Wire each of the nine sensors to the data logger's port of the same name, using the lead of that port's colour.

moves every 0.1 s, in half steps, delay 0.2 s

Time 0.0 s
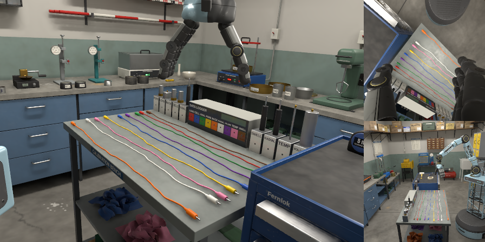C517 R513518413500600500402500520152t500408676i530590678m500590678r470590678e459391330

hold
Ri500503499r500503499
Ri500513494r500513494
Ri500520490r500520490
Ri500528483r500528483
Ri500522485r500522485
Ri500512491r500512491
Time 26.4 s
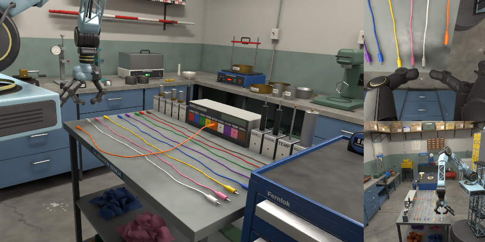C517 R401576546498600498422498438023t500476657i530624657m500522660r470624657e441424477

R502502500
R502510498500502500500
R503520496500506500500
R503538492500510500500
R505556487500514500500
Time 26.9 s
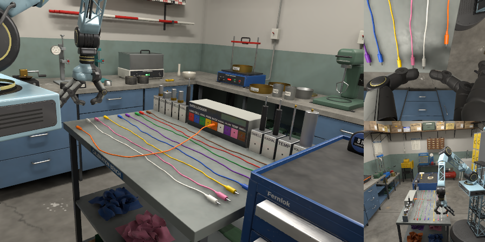C517 R402577546498600499421498439023t500476657i530624657m500522660r470624657e441425477

R504564485500516500500
R503560488500516502500
R501548490500512502500
R499534490500508500500
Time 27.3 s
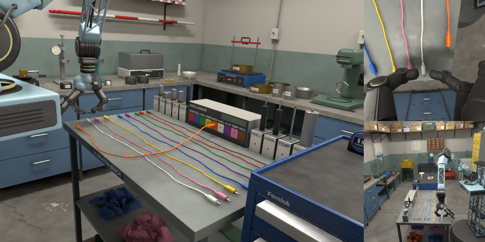C517 R402589544498600498415497448023t500476657i530624657m500522660r470624657e439430483

R497518494
R498508496
hold
hold
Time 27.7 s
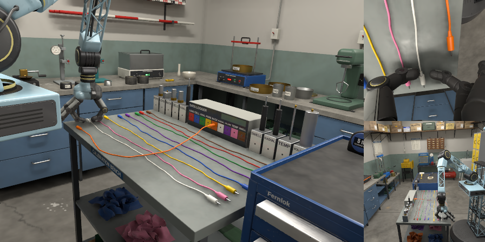C517 R402595542498600499412497452023t500476657i530624657m500522660r470624657e438432485

hold
Rt500501501
hold
hold
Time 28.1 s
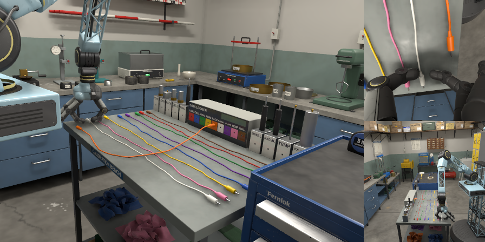C517 R402595542498600499412497452023t500476657i530624657m500522660r470624657e438432485

R498500502t500503500m500498500
R498500504t500505500m500495500
hold
Rt500504500m500495500
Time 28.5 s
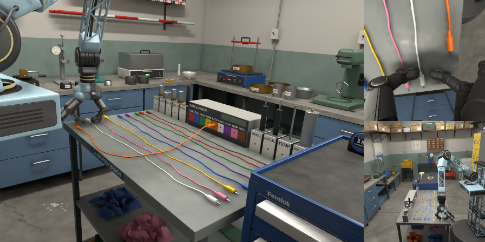C517 R402595543498600499412497452020t500477658i530624657m500521660r470624657e438432486

Rt500504500m500495500
Rm500495500
Rt500504499m500495500
Rt500504499m500495500
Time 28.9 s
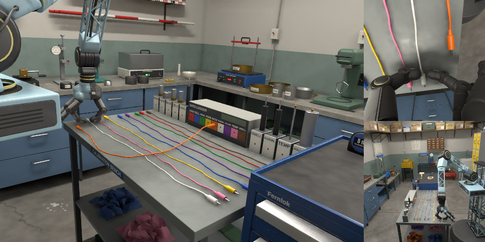C517 R402595543498600499412497452010t500482658i530624657m500515660r470624657e438432486

Rt500504500m500495500
Rt500504500m500495500
Rt500499500m500499500
R500498500t500501499i500499501m500497498r500499501
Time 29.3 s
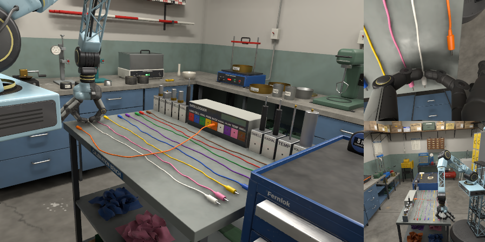C517 R402595543498600499412497452000t500486658i530624657m500509660r470624657e438432486

R500492500t500502498i500496504m500496497r500496504
R500484500i500494505r500494505
R500474500t500504498i500492506m500495497r500492506
R500470500t500502499i500492506m500497498r500492506
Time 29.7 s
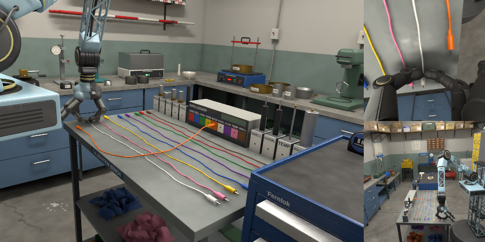C517 R402594543498600499412497452000t500486658i530623659m500508660r470623659e438431485

R500478500i500492505r500492505
Ri500494504r500494504
Ri500495504r500495504
hold
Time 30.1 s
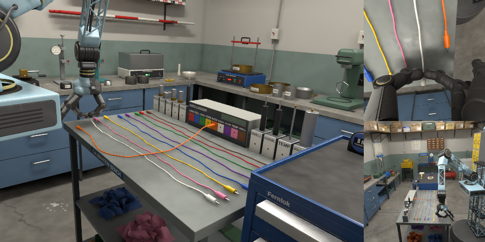C517 R402589543498600499412497452000t500486658i530613666m500508660r470613666e438429482

R502498500i500497502r500497503
R506490503498502502500i500499501r500499501
R511480509498508504500
R526466519498516504500i500501499r500501499
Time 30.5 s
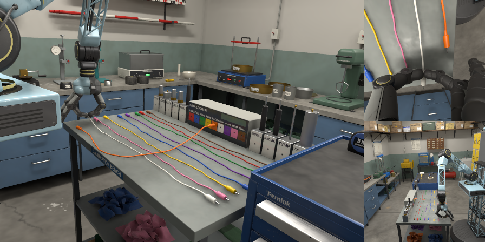C517 R402589543497600498412497452000t500486658i530609669m500508660r470609669e439429482

R542458531497526506500
R562460549497536506500i500502499m500497499r500502499
R580468561498544504500t500501500i500503498m500498499r500502498
R591478568500548502500i500503498r500503498
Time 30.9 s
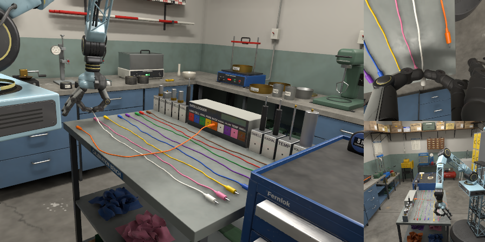C517 R408582548493600497406493465000t500486658i530609668m500508660r470610668e446428478

R595482571500550500500i500503498r500503498
R599486571500550500500i500503498r500504497
R597486565500550498500i500503498
R595488539500548498500i500502498r500502498
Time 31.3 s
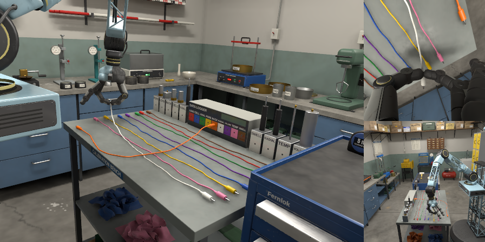C517 R428577563491600500400491500000t500486658i530613666m500508660r470613666e452432478

R594490509502546498500i500502498r500502498
R593494469502542500500i500502499r500502499
R591496439502540500500
R589498421502538498500i500501500
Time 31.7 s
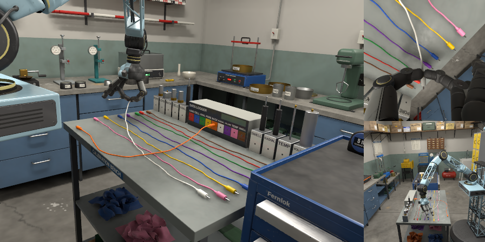C517 R448575569492600502406492534000t500486658i530616664m500508660r470616664e456433476

R588498415500536498500
R588500413500532500500i500502498
R590502412500528500500i500503497r500501499
R590504412498520502500
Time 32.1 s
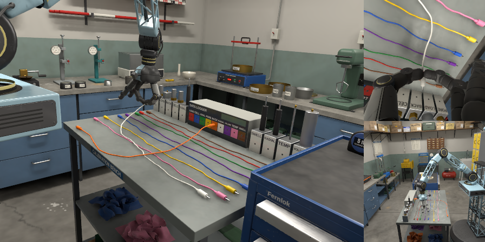C517 R467575552493600505419492558000t500486658i530618663m500508660r470617663e461425464

R590504412496512502500
R592508412496508502500
R592508410
R592508410498504502500
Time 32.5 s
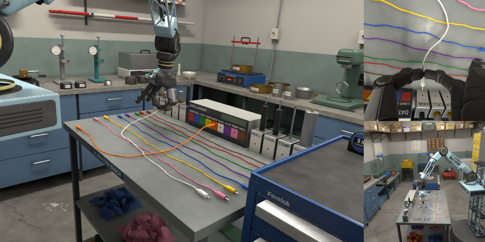C517 R486575534493600505428491569000t500486658i530616664m500508660r470618663e470423452

R592508412
R592510412498504502500
R591510416498504502500
R585512435498502504500
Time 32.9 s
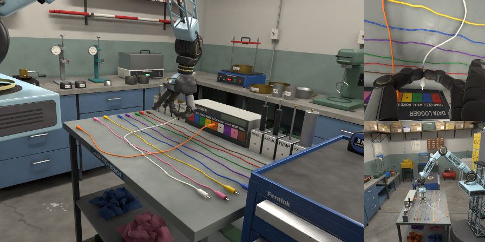C517 R505577515491600505430490571000t500486658i530616664m500508660r470618663e479424439

R578518458498502504500
R563524486497502504500
R549524508497500504500
R532520516
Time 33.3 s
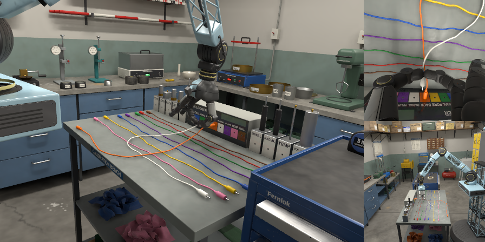C517 R522581503488599504432489572000t500486658i530616665m500508660r470618663e488430432

R520514514498500502500
R509506509
R502502504
hold
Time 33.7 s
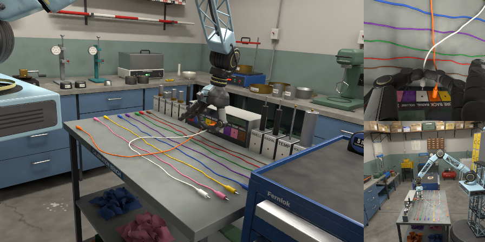C517 R529584505485599502432488572000t500486658i530616665m500508660r470618663e492437434

hold
hold
R507500507
R514500514
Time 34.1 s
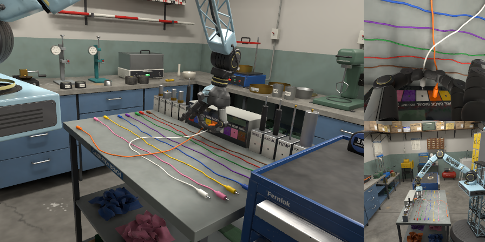C517 R529584506485599502432488572000t500486658i530616665m500508660r470618663e492437434

R519502520
R518502518
R514504514
R509508509
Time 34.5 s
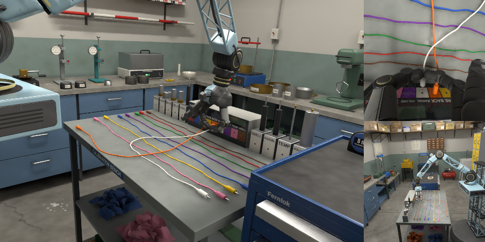C517 R532584509485599502432488572000t500486658i530616665m500508660r470618663e493439436

R505510507
R505508505
R504504503
R504500503502500498500
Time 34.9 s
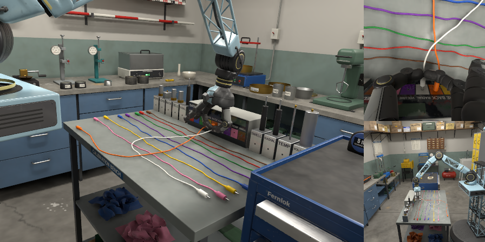C517 R534586511485599502432488572000t500486658i530616665m500508660r470618663e494442437

R502498504509498491500
R500494504516496482500
R498492504521496475500
R499490506521496477500
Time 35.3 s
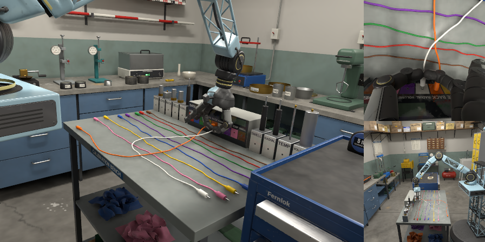C517 R534587511489599506431488571000t500486658i530616665m500508660r470618663e493439436

R501494506514496486500
R500498502
hold
hold
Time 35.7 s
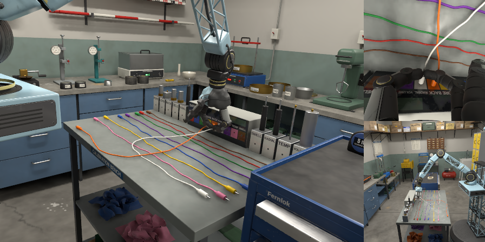C517 R534585512502598518427489568000t500485659i530616665m500508660r470618663e490433433

R505498505t500503498i500504496m500496498r500499501
R509498509t500505497i500501499m500493497r500493505
R511498511t500506496i500498502m500492496r500492506
R512498513i500496503r500492505
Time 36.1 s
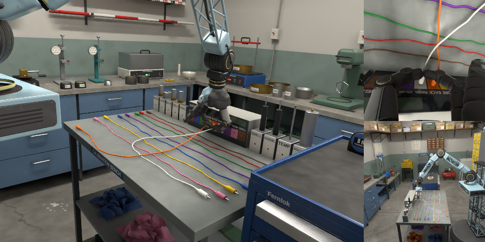C517 R535585512502598518427489568000t500485659i530615665m500508660r470618663e490434433

R514496514i500496502r500492505
R512496513i500496502r500492505
R512496513i500496503r500492505
Ri500492505r500492505
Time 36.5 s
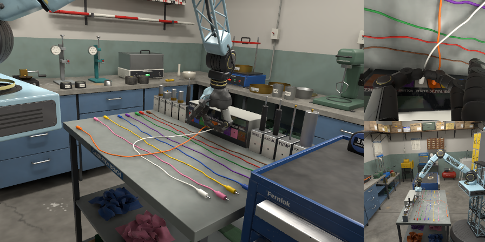C517 R536585513502598517428489568000t500485659i530610669m500508660r470607670e491435434

hold
Ri500498501
Rt500504497i500501499m500494497r500499500
R509496509t500502499i500502499m500498499r500501499
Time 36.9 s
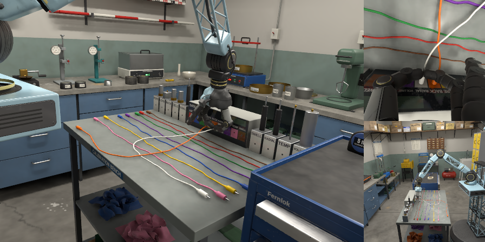C517 R536585513502598517428489568000t500485659i530602673m500508660r470599675e491435434

R505496505t500499500m500501500r500502499
R498496498
R489496491t500498500
R484496488m500502500
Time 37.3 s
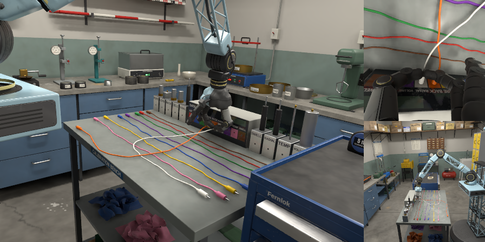C517 R536585513502598518428489568000t500485659i530604672m500508660r470600674e490434433

R482496486t500497500i500505497m500505500r500505497
R486490488t500494499i500512492m500509500r500514491
R486484488t500492499m500511500r500515490
R481474490i500508494m500509500r500515490
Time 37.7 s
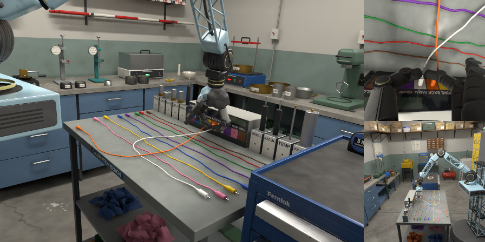C517 R532584511502598518427489568008t500482659i530609669m500513660r470605672e489431432

R473468491498496500500i500506495r500512491
R454470500498488500500t500499500i500505496r500509493
R437476510498482500500
R418486522496474500500i500505496r500503497
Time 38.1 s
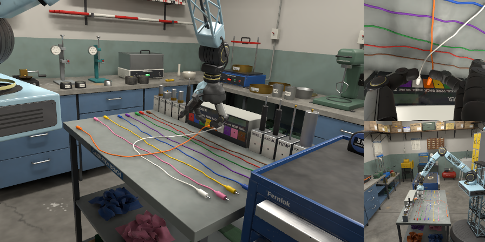C517 R526578509502598517425490565022t500476658i530616664m500521660r470622660e484425430

R405494534494466501500i500505496
R398500539494464503500i500505495
R396500539496464500500r500503497
R396498537496464500500i500504496
